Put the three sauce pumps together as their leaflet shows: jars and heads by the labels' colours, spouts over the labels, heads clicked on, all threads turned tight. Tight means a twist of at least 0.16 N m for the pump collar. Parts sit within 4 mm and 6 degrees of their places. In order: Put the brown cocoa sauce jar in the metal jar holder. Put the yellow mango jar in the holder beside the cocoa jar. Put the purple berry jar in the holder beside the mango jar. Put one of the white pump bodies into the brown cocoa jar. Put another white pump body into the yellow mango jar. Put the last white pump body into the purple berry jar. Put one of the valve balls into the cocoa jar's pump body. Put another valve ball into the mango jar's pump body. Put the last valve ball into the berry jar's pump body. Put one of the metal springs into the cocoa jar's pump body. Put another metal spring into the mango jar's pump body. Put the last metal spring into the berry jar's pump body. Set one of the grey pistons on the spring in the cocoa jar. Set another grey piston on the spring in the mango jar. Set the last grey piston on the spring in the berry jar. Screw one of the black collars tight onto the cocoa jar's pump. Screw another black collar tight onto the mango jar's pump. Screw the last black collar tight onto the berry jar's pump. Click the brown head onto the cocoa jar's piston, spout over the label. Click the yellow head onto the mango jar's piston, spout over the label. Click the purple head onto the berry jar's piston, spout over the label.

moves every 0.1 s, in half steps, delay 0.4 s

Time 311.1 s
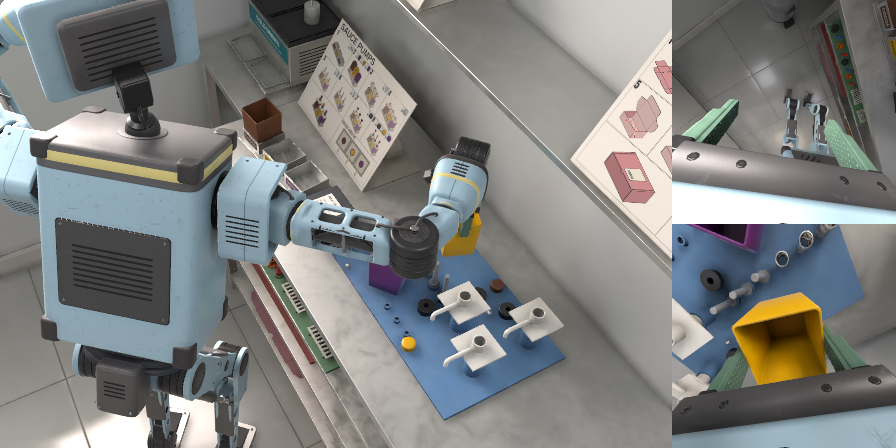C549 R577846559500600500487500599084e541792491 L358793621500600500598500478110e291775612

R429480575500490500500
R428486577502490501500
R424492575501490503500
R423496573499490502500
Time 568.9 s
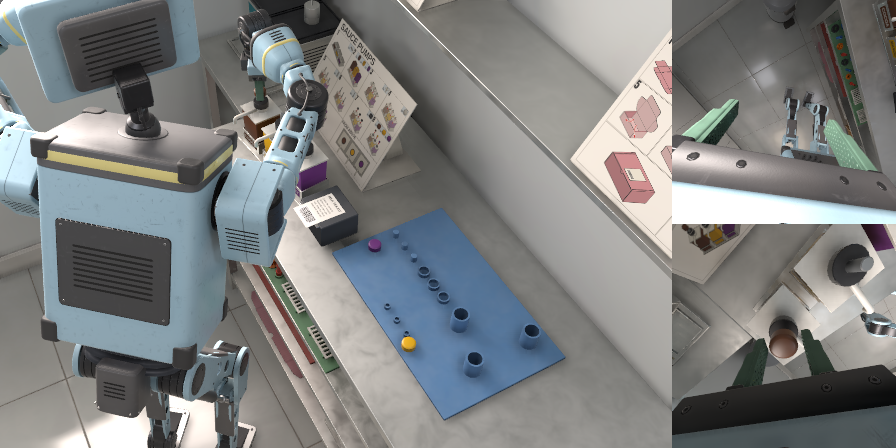C549 R452844669499600499501499400044e485798601 L358793621500600500598500478110e291775612

R501442498
R507430490500498500500
R516434479500496500500
R534444456500490500500
R553460432500484500500e590482462
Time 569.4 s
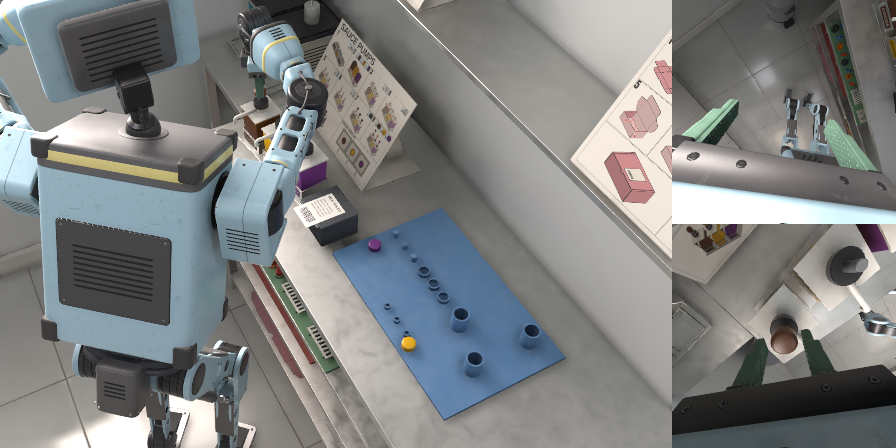C549 R452840669499600499501499400044e485797601 L359793621500600500598500478110e291775612

R564480415500480500500e610478443
R565494409499480502508e604484437
R565508406497480501500e597510433
R562508407499478502500e588512429
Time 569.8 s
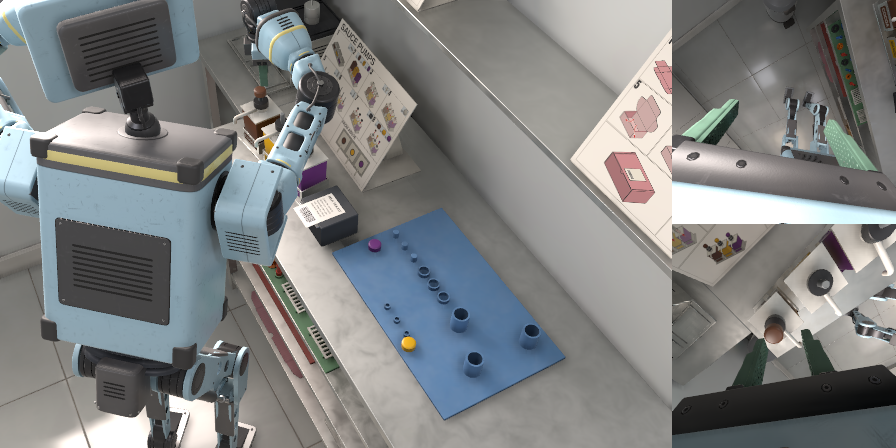C549 R457827662500600500507500400044e492790598 L358793621500600500598500478110e291774612

R561520404497478501500
R562512407497478501500
R561518404497478501500
R559518404497480501500
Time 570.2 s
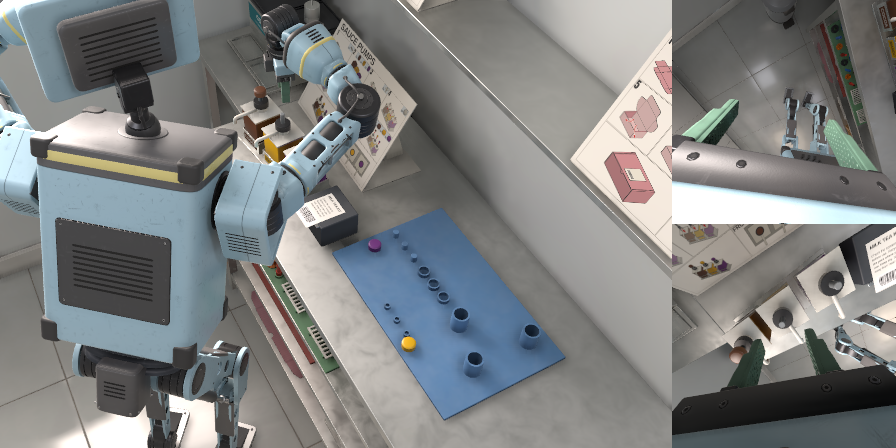C549 R471826643500600501522501402052e515788585 L358794621500600500598500478110e291774612

R559518404497480501500
R559516404497478501500
R558516402499478502500
R555516402500478500500
